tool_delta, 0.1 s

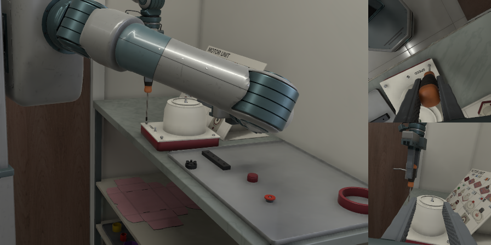R 95 356 1477, -42 5 91, 91 0 42, 50. L -101 350 1703, 0 100 0, -6 0 100, 29. Base. Camera 554, 2 28 96, 100 -5 0

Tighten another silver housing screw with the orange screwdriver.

R500500500 L501502500501500423490 B500500500
